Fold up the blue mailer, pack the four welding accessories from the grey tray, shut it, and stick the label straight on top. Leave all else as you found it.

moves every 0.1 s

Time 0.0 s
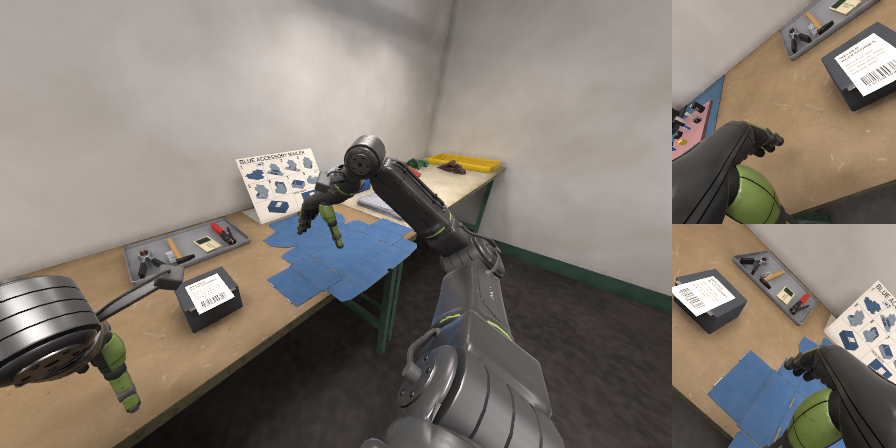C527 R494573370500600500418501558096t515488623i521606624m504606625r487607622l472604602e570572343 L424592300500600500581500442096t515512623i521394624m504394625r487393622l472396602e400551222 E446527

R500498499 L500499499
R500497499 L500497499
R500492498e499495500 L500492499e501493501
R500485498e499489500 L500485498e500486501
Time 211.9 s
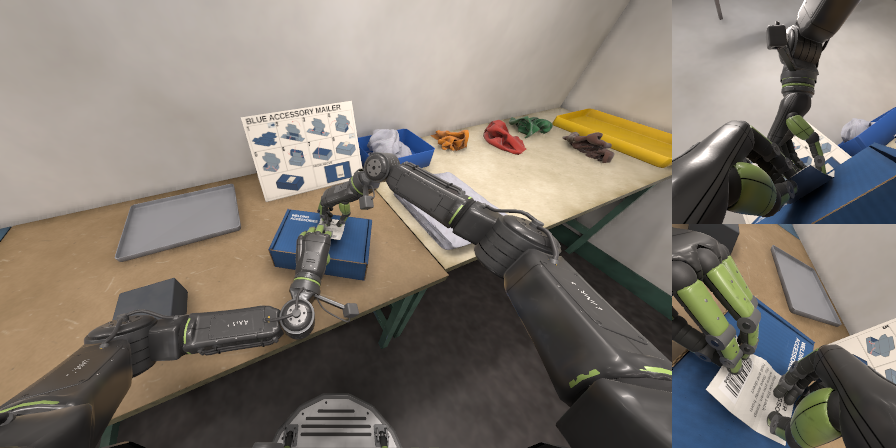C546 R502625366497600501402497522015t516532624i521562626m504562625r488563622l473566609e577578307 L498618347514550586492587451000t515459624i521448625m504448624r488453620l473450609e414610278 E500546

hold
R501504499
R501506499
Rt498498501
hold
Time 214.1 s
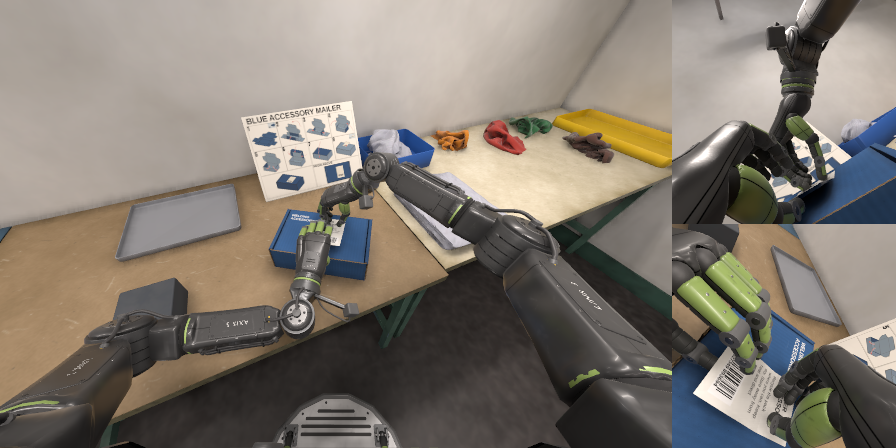C546 R502625367497600501402497522016t515531624i521562626m504562625r488563622l473566609e577578308 L498618347514549586492587451032t515478625i521432625m503432625r488431621l473429609e414611279 E500546

Lt499497500
L500499498
Rt496497500 L499497493499501501500t500498500
L498496488498502501500t500498499
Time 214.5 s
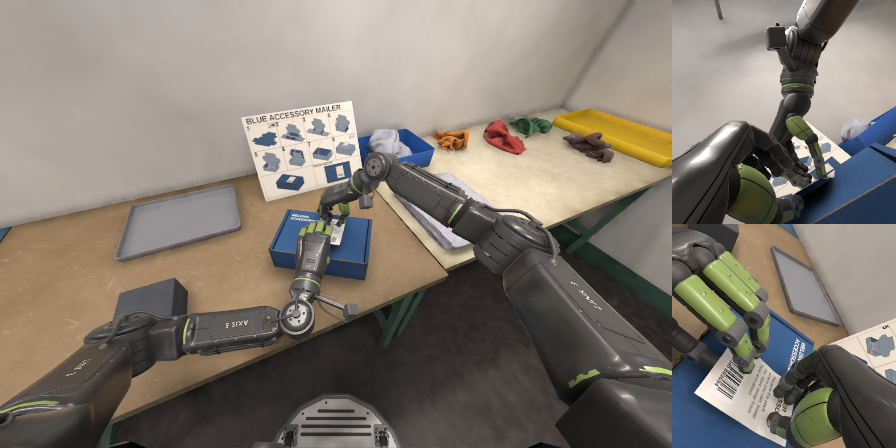C546 R502625366497600501402497522015t515532625i521562626m504562625r488563622l473566609e577578308 L498618347514550585492587451029t515475625i521432625m503432625r488431621l473429609e413610278 E500546

L498494485
L498494479497501500500
Rt497495501 L496495472494500501500
L490496471492500501500e487496493
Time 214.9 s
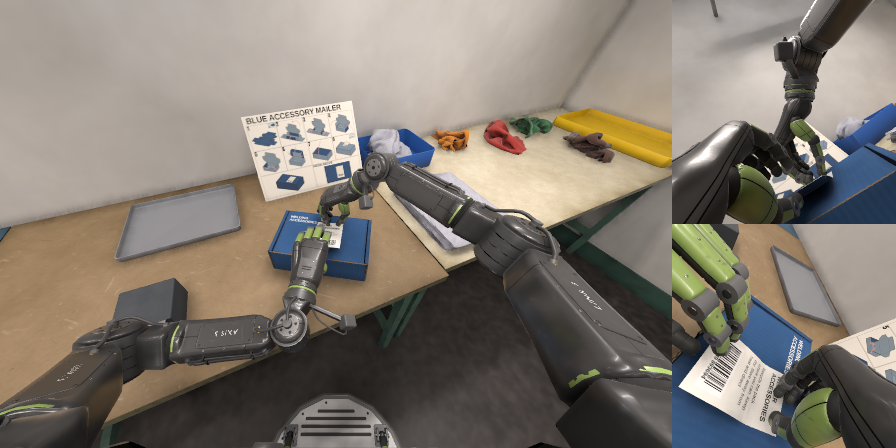C546 R502625366497600501402496522014t514533624i521562626m504562625r488563622l473566609e577578307 L497616338515555582490584446027t515474624i521432625m503432625r488431621l473429609e411611275 E500546

Rt498494502 L482497479491500502500t500501500
Rt498493502 L470496492491500502500
Rt499493502 L459495506492500501500
L452494518494500501500e458464487
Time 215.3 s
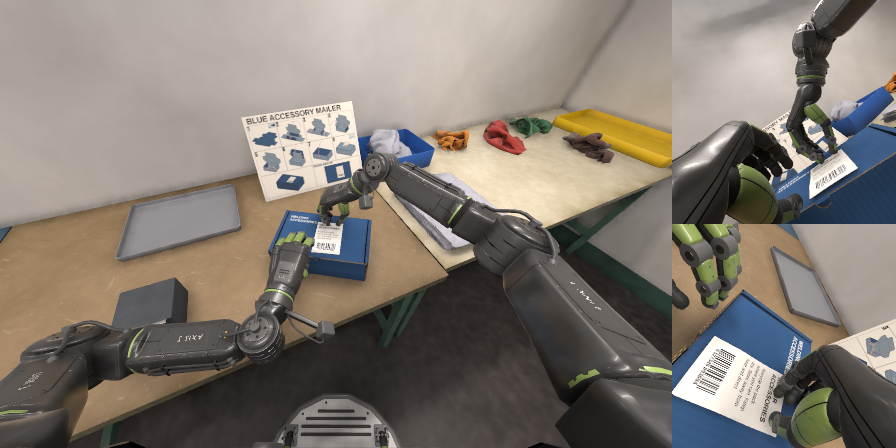C546 R502625367496600501402496522014t514533624i521562626m504562625r488563622l473566609e577578308 L485615334514565575488576436028t515475624i521432625m503432625r488431621l473429609e399603271 E500546

Rt499492501 L452494524495500501500e462460488
L454493527495500501500e468462487
L455493529495499501500e474465487
L456493529495499501500e478468487
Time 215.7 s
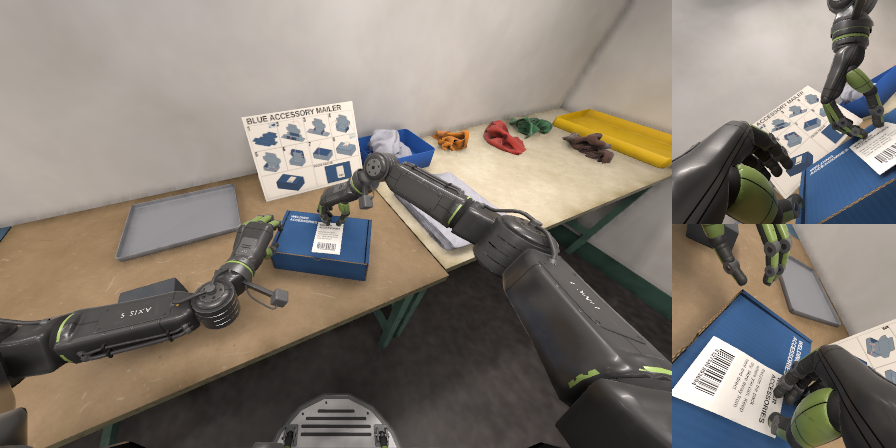C546 R502625367497600501402496522015t514532624i521562626m504562625r488563622l473566609e577578308 L464614345513571569487571430028t515475624i521432625m503432625r488431621l473429609e385587266 E500546

Rt499493502 L456492529495500501500e482471487
Rt500493502 L456491529495500501500e486474489
Rt500492502 L457489530494500501500e489476492
L457488530494500501500e493478496
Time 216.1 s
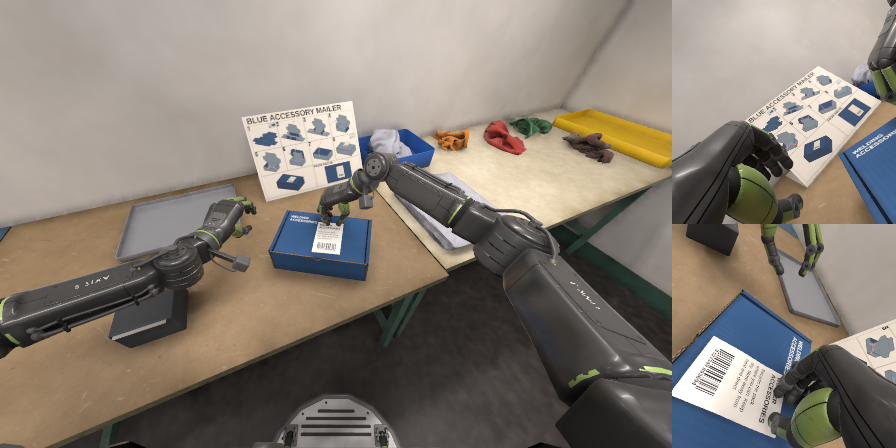C546 R502625367497600501402496522015t514532624i521562626m504562625r488563622l473566609e577578308 L445611358512577563486564425028t515475624i521432625m503432625r488431621l473429609e378575261 E500546

L457487530494500501500e495479499
L467489523496500501500
L485493510
Rt500492502
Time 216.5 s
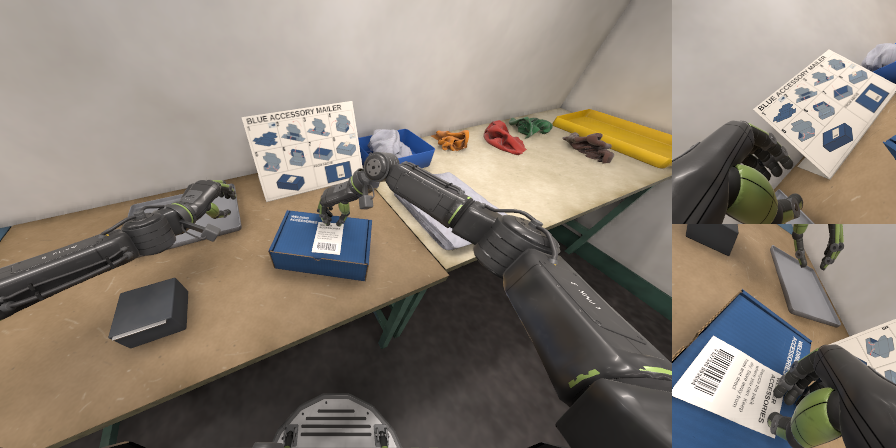C546 R502625367497600501402496522015t515532624i521562626m504562625r488563622l473566609e578578308 L431607368511581558485559421028t515475624i521432625m503432625r488431621l473429609e377569260 E500546

L502499499500499500500
hold
Rt500491501
R503506498
R503504499t501491501
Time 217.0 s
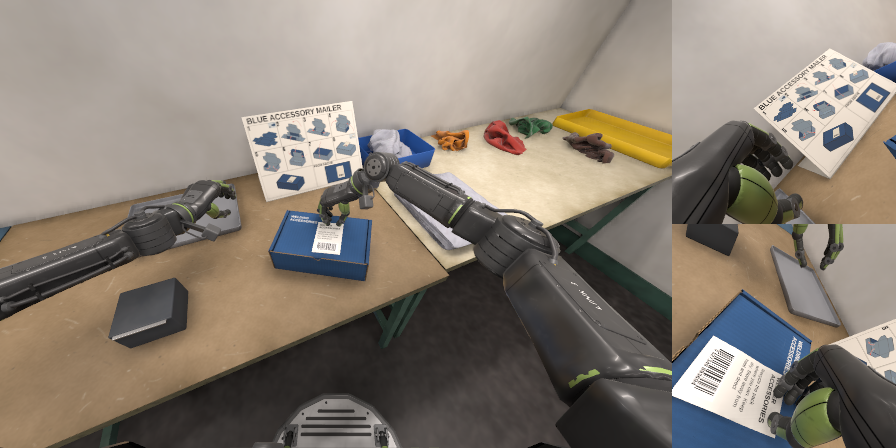C546 R502625367496600501402496522015t515532624i521562626m504562625r488563622l473566609e578578308 L431607368511581558486559421028t515475624i521432625m503432625r488431621l473429609e377569261 E500546

R504502500500501500500
R505502501500502500500
R507502502500503500500
R507502502500503500500 L501498499
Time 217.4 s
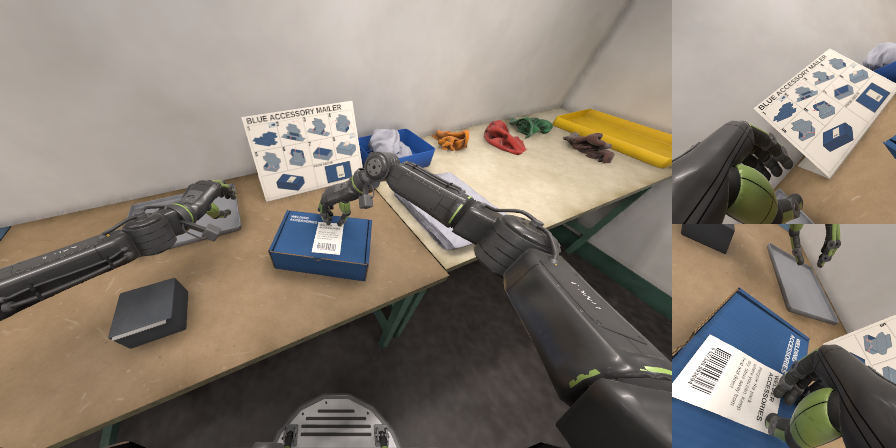C546 R503625367497600501403497524018t517529624i521562626m504562625r488563622l473566609e578578307 L432607367511581558486559421028t515475624i521432625m503432625r488431621l473429609e377569260 E500546

R506502502500503500500t498494502
Rt497495501
Rt496496501
hold
Rt495497500
R502502498500499500500t494497500
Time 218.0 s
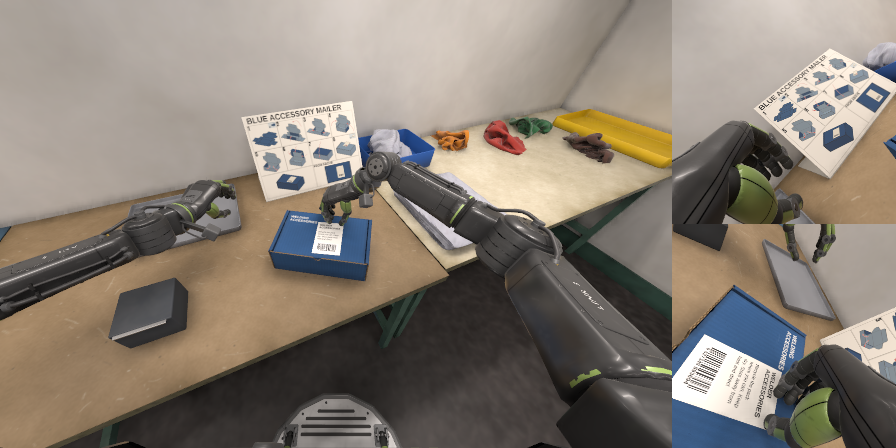C546 R503625368497600501404496527019t517529625i521562626m504562625r488563622l473566609e578578307 L431607368511581558486559421028t515475624i521432625m503432625r488431621l473429609e377569261 E500546

R500501495500498500500t494498500
R497500492500495500500t495499500
R495501489500491500500t497500500
R495503487500490500500t499501500
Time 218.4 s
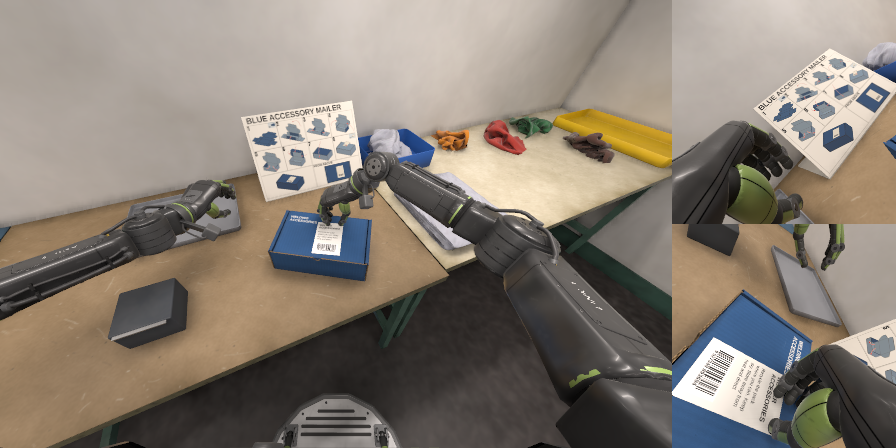C546 R501625365497600501402497520020t510527625i521562626m504562625r488563622l473566609e577578307 L431607367511581558486559421028t515475624i521432625m503432625r488431621l473429609e377569260 E500546

R496504484t502503500e503501499
R498504481t505503500
R499504479t507504500
R499504478t508503500
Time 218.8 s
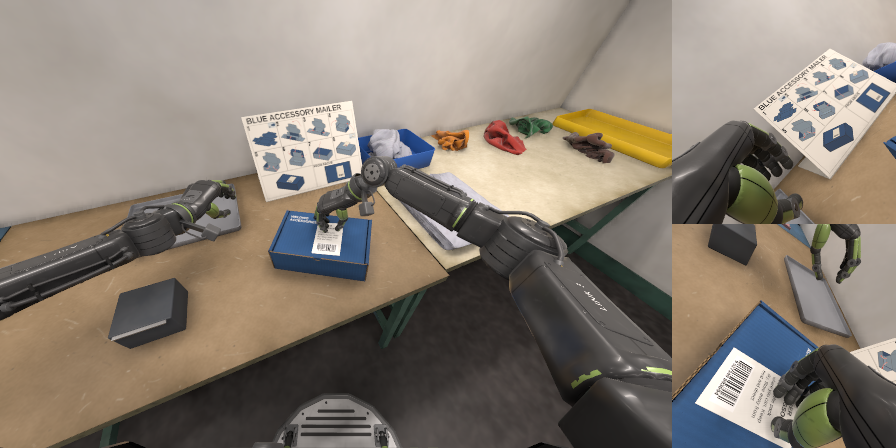C546 R500625359497600501401497515017t510530624i521562626m504562625r488563622l473566609e580579306 L431607367511581558486559421028t515475624i521432625m503432625r488431621l473429609e377569260 E500546

R499504477t508502500
R499504477t507501500
R499503477
R499503477t504498501
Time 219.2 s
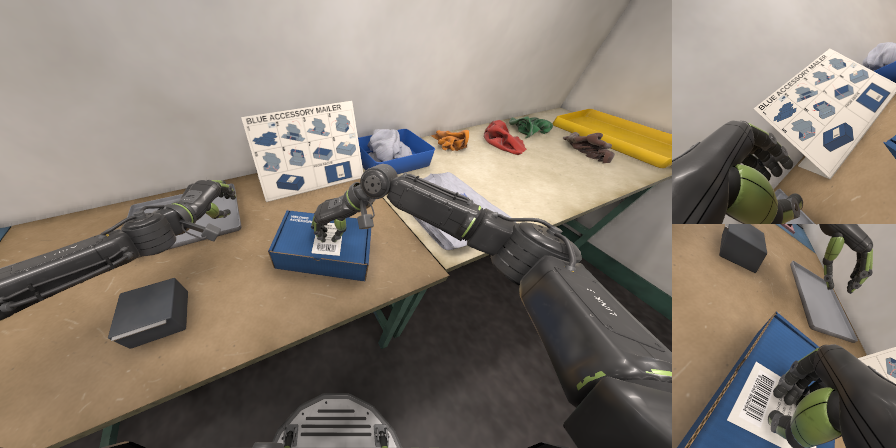C546 R499625350497600501401497515014t516534624i521562626m504562625r488563622l473566609e585580304 L431607367511581558486559421028t515475624i521432625m503432625r488431621l473429609e377569260 E500546

R499503477
R501496481t503491501i500505500m500506501r500505500l499505500
R505483488499501500500t502489501
R513473494500503501500t499491500i500506500m500506500r500506500l500505500
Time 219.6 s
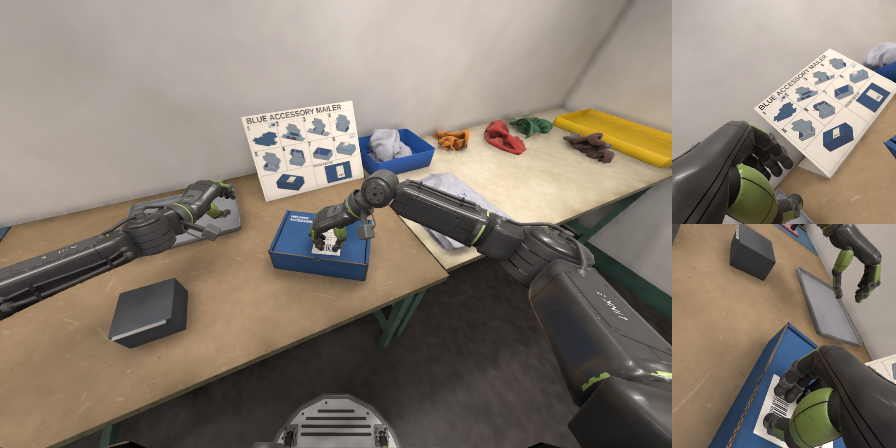C546 R499623343497600500401497516024t519527625i521566626m504566626r488567622l472569609e589580303 L431607367511581558486559421028t515475624i521432625m503432625r488431621l473429609e377569260 E500546

R524473495500505502500t497497500e524486493
R536478495499507502500
R545481495499509502500t498501500
R548483495499510502500
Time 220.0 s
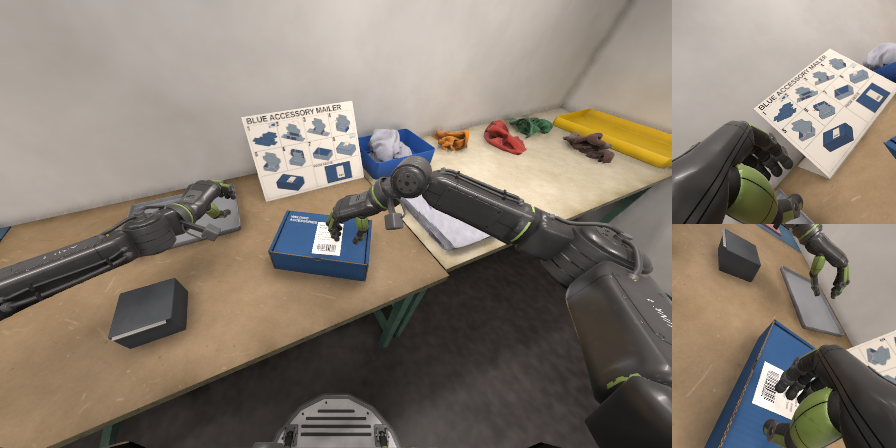C546 R513613342494600501404494526030t516524625i521569626m504569625r488570622l473571609e602575297 L431607367511581558486559421028t515475624i521432625m503432625r488431621l473429609e377569260 E500546

R548483495499510502500
R548482495498509501500
R548482495498509501500
R548483495499510502500
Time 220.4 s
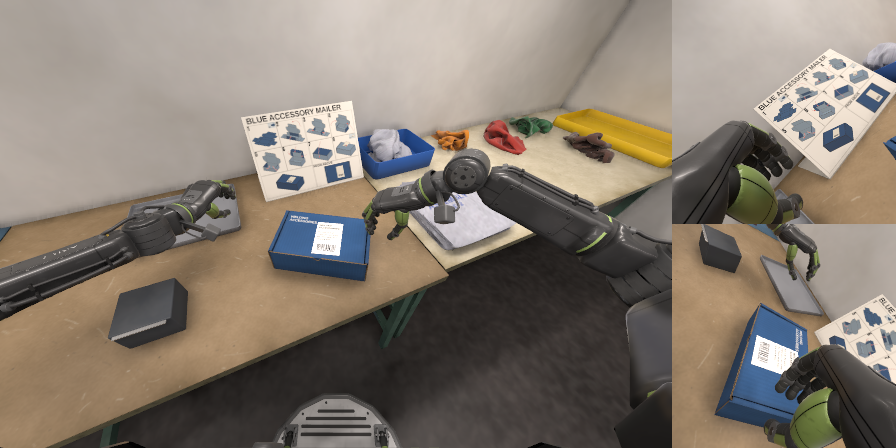C546 R533605340492600500408493540030t515524625i521569626m504569625r488570622l473571609e617571286 L431607367511581558486559421028t515475624i521432625m503432625r488431621l473429609e376569260 E500546

R548483495499510502500e528488468
R537486495499507502500e520489475
R518493497
hold
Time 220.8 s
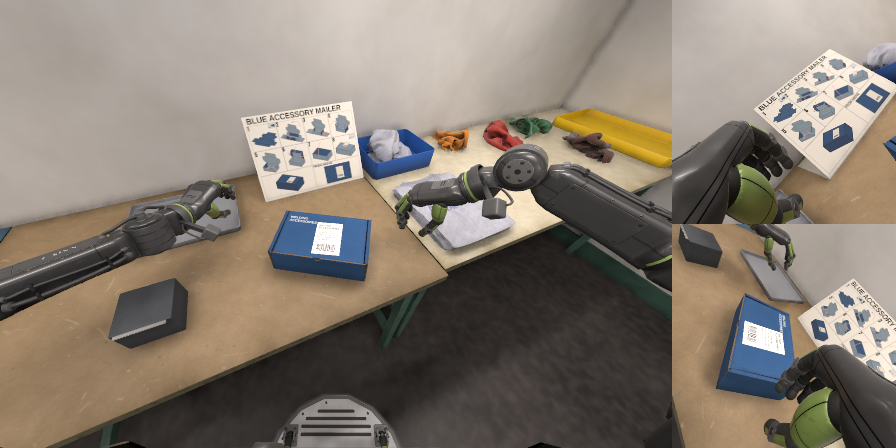C546 R548601339489599500413490549030t515524625i521569626m504569625r488570622l473571609e625568275 L431607368510581558486559421028t515475624i521432625m503432625r488431621l473429609e376569261 E500546

R499500500500500499500
R499499500
hold
hold
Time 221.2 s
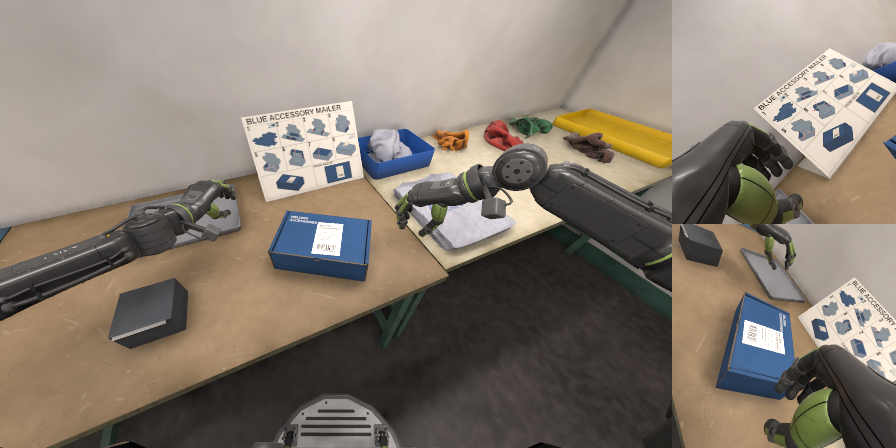C546 R548601339490599500413491549030t515524625i521569626m504569625r488570622l473571609e626568275 L431608367511581558486559421028t515475624i521432625m503432625r488431621l473429609e376569260 E500546

hold
hold
hold
hold
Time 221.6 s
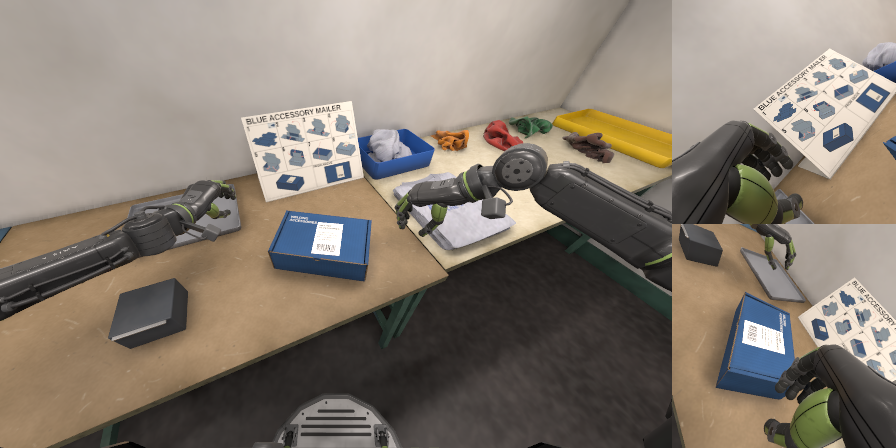C546 R548601339490599500413491549030t515524625i521569626m504569625r488570622l473571609e626568276 L431608367510581558486559421028t515475624i521432625m503432625r488431621l473429609e376569260 E500546

hold
hold
hold
hold
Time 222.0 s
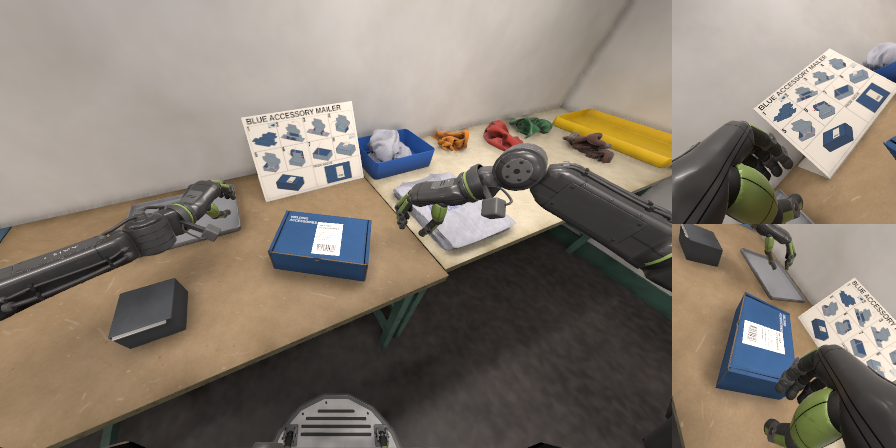C546 R548601339490599500413491549030t515524625i521569626m504569625r488570622l473571609e626568276 L431608368511581558486559421028t515475624i521432625m503432625r488431621l473429609e376569260 E500546

done
